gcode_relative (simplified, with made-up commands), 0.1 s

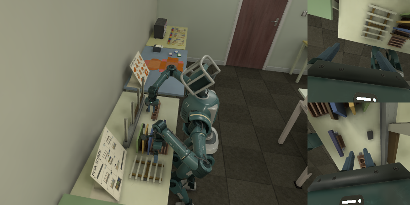R 396 -172 197, 1 0 -100, 100 0 1, 28. L 269 419 353, 0 0 -100, 0 -100 0, 110. Base. Camera 203 1287 1342, 10 -81 -58, -99 -16 5

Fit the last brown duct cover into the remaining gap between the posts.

T1 G91 G1 X-9.7 Y21.7 Z1.9
